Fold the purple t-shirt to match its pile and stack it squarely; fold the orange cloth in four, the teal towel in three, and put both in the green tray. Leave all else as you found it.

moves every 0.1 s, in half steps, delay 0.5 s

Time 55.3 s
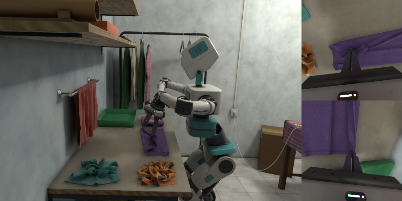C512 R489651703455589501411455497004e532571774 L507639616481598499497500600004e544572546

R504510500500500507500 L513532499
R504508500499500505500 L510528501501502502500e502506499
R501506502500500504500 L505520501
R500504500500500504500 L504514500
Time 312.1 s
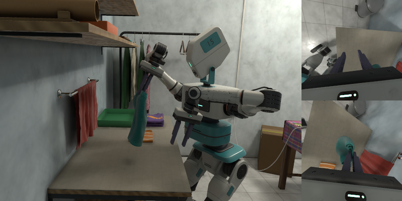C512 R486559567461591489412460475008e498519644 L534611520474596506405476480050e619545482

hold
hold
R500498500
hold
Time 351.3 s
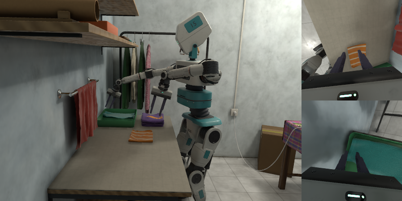C512 R401636800461592500591539512032e500552799 L509604626476596511403475503050e580523568

R524476490505480497500
R526478489505482497500
R528478488507482496500
R528478488506482494500
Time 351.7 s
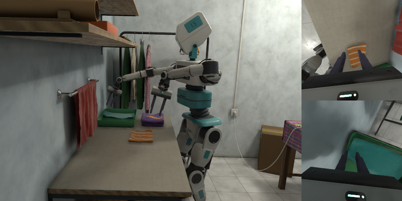C512 R404630799463593499590536526032e502549802 L509604626476596511403475503050e580523568

R531478486504482495500
R534480487505482497500
R536480486507482496500
R536480483507482496500
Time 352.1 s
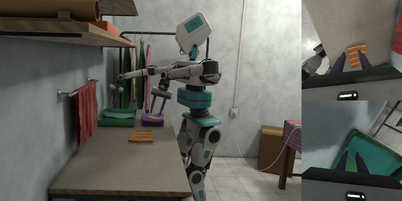C512 R409626797465594499586533538032e505547806 L509604626476596511403475503050e580523568

R539480483505480497500
R543480481504480495500
R543482481506482494500
R544482480507482496500
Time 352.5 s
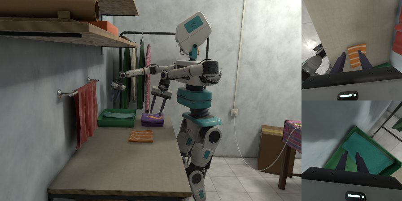C512 R416621794469595499580527553032e510544812 L509604626476596511403475503050e580523568

R546484479505482497500
R546484479505484497500
R543486481504484495500
R538488482504486495500
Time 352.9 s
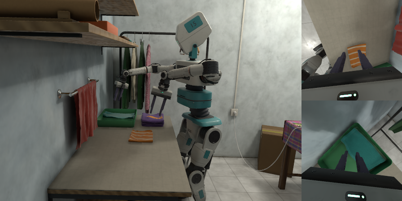C512 R425616790471596499573523565032e515542816 L509604626476596511403475503050e580523568

R533490485504488495500
R528492488503490498518
R523496491502492499500
R517498494501494497500
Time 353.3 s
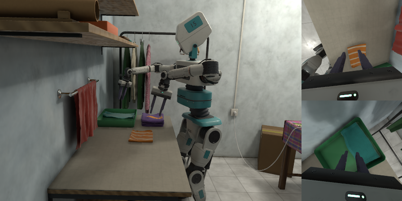C512 R435613785473596500564518575032e521541819 L509604626476596511403475503050e580523568

R508498498
hold
hold
hold
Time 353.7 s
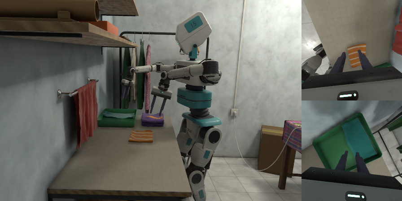C512 R442610782475597500557514581032e523541821 L509604626476596511403475503050e580523568

hold
hold
R505500492501496502504 L501502502500500500504
R510500482503492501500 L499506503
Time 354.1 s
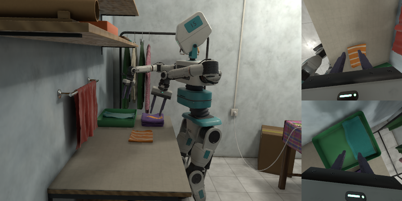C512 R443610782476597500556514582050e524541821 L509604626476596511403475503050e580523568

R515500475503488501500 L500510504
R518502468503484501500 L499512505
R522502463503478501500 L500514507
R527502456505474501500 L500516507
R532502448505472501500 L499520510
R535504442505470501500 L499522510
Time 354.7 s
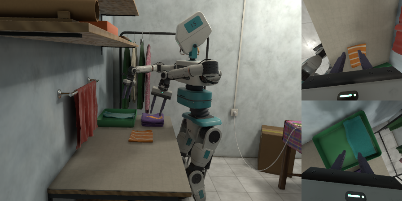C512 R445610779476597500553513584050e524541821 L509605626476596511403475503054e579524568

R537504441505466501500 L499522510499500498500
R537506441505466501500 L500522512
R535506442507466500500 L498524513
R537508441506466499500e477496486 L500524512500498500500e489506502
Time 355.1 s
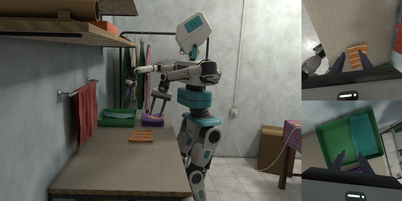C512 R450611771475597499537510592054e523541821 L509608628476596511403476503054e577525569

R537508441504466500500 L499522510e485506507
R535506442505468501500 L499522510e485504507
R536508443505468501500 L497522511498500501500e482506509
R534510444505466501500 L497522511
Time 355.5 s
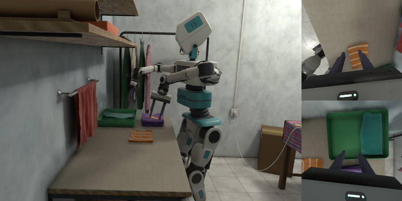C512 R458612758474597497513506599054e520542819 L509613630477597511403476503054e573527570

R534510444505466501500 L500524512
R534510444505466501500 L500524512
R535512446505466501500e466496471 L499522510499500498500
R536512448507468500500e464500463 L499522510
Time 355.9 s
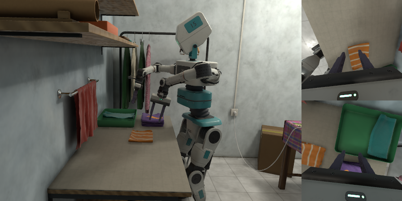C512 R466613745474597496488501599054e515542815 L509618633477597510403476502054e569528571

R534510447505468501500e465502465 L499522510
R535512446504466500500 L500522512
R534514447505466501500 L500524512
R534516447507468503500 L497522511
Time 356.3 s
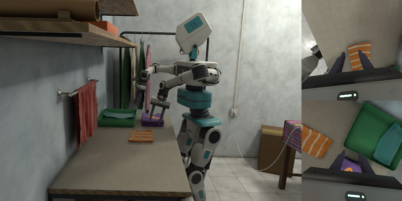C512 R473615733474596493463496593054e508542809 L509623635477597510403476502054e566530573

R535520449507468503500 L499524510500498500500
R535522449505468501500 L499522510
R534528452505468501500 L500522512
R531530451505468504500 L500522512497500499500
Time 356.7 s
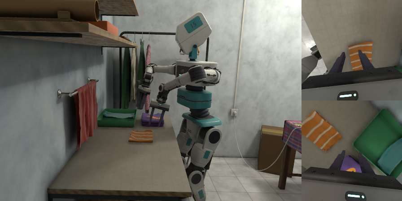C512 R481618721475597492441492580054e500543800 L508628637477597509403477502054e563533575

R533532450504468502500 L500522512
R534534452505468501500e477512439 L499522510
R532538453507468503500 L499522510e491526505
R532538453505468504500 L499524510
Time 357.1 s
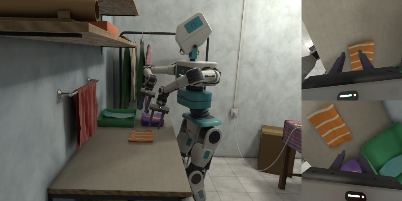C512 R488622710476597491424487563054e492546788 L508633640477597509403477501054e560536576

R533540454504468502500 L499524510500498500500
R531540455504470502500 L497520511
R529540459505472501500 L500520512
R525534464505474501500 L499518510
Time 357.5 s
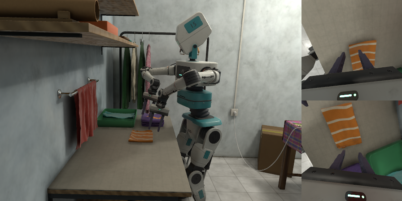C512 R495630700476596489411483542054e487550775 L508638642478597508403477502054e557540578

R522530470504478502500 L500516507e498518504
R518524475501482502500 L499512505e503524501
R515518482501486502500 L499508503e502524503
R509514488503490501500 L499508503e503518501
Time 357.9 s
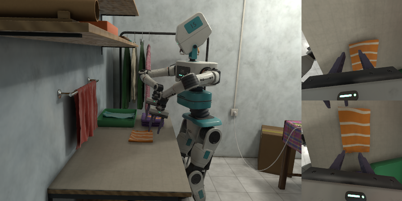C512 R502639690476596488404479520054e485556762 L508643645478597508403478501054e554544580

L499504503500500500500e501512502
R501502497 Le502504499
hold
hold
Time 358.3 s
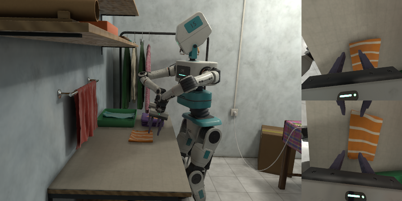C512 R507645683477596487403478504054e486559754 L508646646478597508403478501054e554549581

L502500499
R501500497 L502500496 B500500498
R501500497500498500500 B500500496
R501500497 L502500496500498500500 B500500493
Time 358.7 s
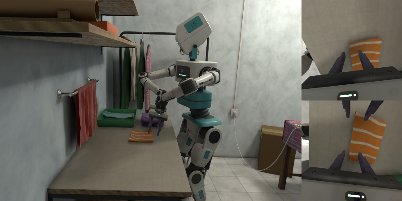C512 R508646682477597487403477501054e486559753 L507647646478597508403478501054e555550581

R501500495500498500500 L503500493 B500500490
R502500492498498501500 L507500491500496500500 B500500486
R503500489498496501500 L507500489500496500500 B500500484
R503500486500496500500 L509500488500496500500 B500500482
R503500482500494500500 L511500484500494500500 B500500481
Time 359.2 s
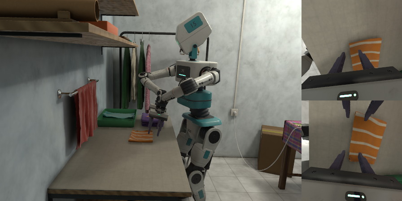C512 R508646683477597487403477501054e486559753 L507647647478597508403478501054e554550581

R504500479500492500500 L513500478500492500500 B500500479
R504500476500492500500 L514500477500492500500 B500500478
R504500476500492500500 L516500476499492498500 B500500477
R504500476500492500500 L515500475499492498500 B500500478
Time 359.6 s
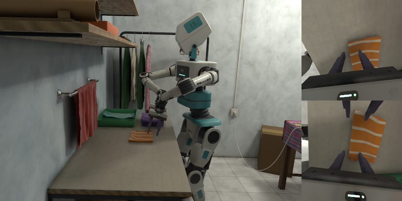C512 R507646684477596487403477503054e489559757 L506647648478597508403477503054e550550581

R504500476500492500500 L514500473500492500500 B500500478
R507500473500492500500 L517500474500492500500 B500500479
R505500474500492500500 L515500475500492500500 B500500480
R504500476500492500500 L513500476500492500500e518494484 B500500481
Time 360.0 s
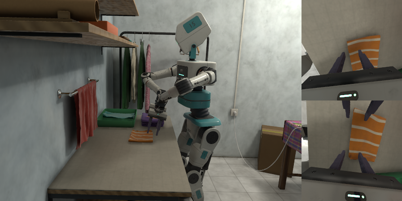C512 R507646685477596487403477504054e492560759 L506647649478597508403478504054e548550580

R504500479500492500500 L513500476500492500500e518492484 B500500483
R505500478499492498500 L513500478500492500500 B500500486
R504500479499494498500 L514502480500494500500 B500500489
R503500482500496500500 L511502484500496500500 B500500491
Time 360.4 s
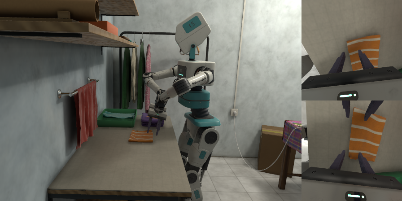C512 R507646685477596488403477504054e496560761 L506647649478597508403478504054e544550579

R503498486500496500500 L508500486500496500500 B500500494
R503500489500496500500 L507500489500496500500
R501500490500496500500 L505500490500496500500
R500500493 L505500492
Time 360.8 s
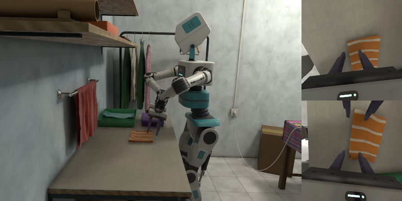C512 R507646684477597487403478503054e499560761 L506647648478597508403478503054e543549578

R500500496
hold
hold
R493500500499500498490 L493500500500500500490
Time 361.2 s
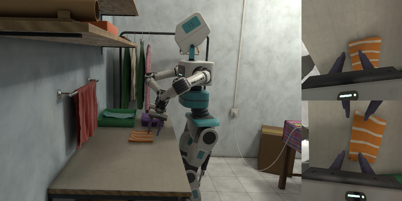C512 R508646683478597487403478501054e500560760 L507647647478597508403478501054e544550577

R486500499 L484500500501500497500e498508504
R478500502501500497500 L475500501500500496500e496514505
R471500501501502495500 L471500501499502494500
R463500501500502493500 L461500500499502494500
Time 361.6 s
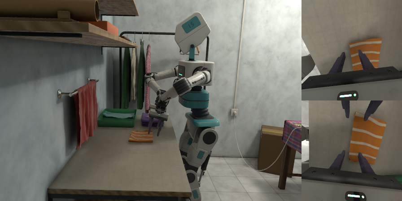C512 R507646682478597487403478501054e500560759 L508647646478597508403478501054e545550576

R457500502498502492500 L453500500500502493500
R454500502498502492500 L453500503500502493500
R456500501499502491500 L453500503499502491500
R458500500499502491500 L454500502499502491500
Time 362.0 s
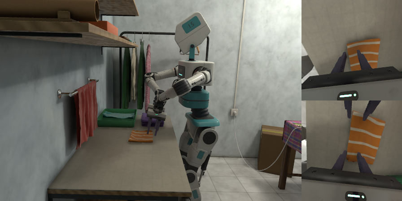C512 R503646682480597487402480502044e499559761 L503647646481598508402481502044e543551578

R458500500499502491500 L456500501500502493500
R461502500499500491500 L459500501500500493500
R463502501499500491500 L461500500499500491500e473496528
R466500502500502493500 L463500501499502491500
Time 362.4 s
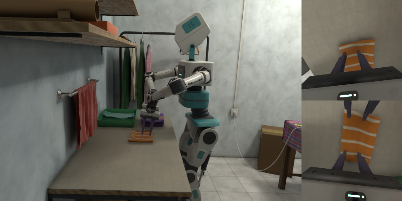C512 R494646682486598487401487503044e499559763 L493647647487599508401487503044e537551582

R468500501500502493500 L463500501498502492500
R469502500499502491500 L465502500498502492500
R471502501499502491500 L468502501500502493500
R472502500500502493500 L472500500500502493500
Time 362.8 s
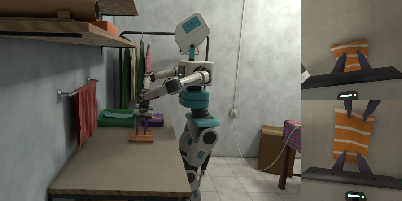C512 R485647682493599486400494504044e499559763 L484647647494600508400494504044e531551588

R477502500499502494500 L474500499499502491500
R479502501499502491500 L476502498498502492500
R479502501499502491500 L478502502498502492500
R481502500499502491500 L482502501499502491500
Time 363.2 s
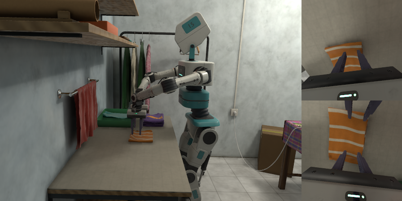C512 R478647683500599486400501506044e499560761 L476647647501600507400500506044e526552595

R484502500499502491500 L484502500500500493500
R488502500 L486502499500500496500
R490504499499500498500 L488504500500502496500
R490508499499500498500 L488506500
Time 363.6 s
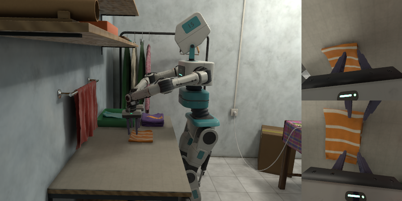C512 R473647683506599486400507507044e500561758 L471647647508600506401507507044e522553602

R491510501 L490510499
R493512500 L493512500
R493512500 L493512500
R494512501 L494512501
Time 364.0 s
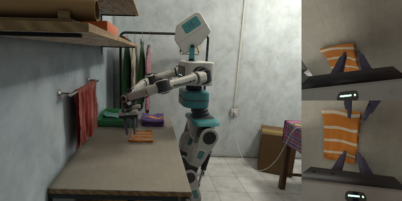C512 R471648683510598485401511508044e500562756 L468648647512599506401512508044e520555606

R498510501 L497510502
R498508501 L499508498
L499506498
R500502500
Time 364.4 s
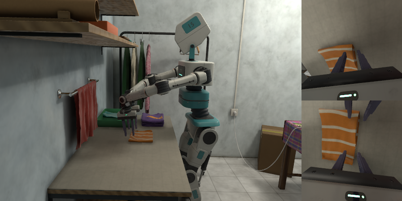C512 R469650683511598485401512508044e501563753 L466650647513599506401513508044e519557610

hold
hold
hold
R499504498500500500506 L502504499500498500506
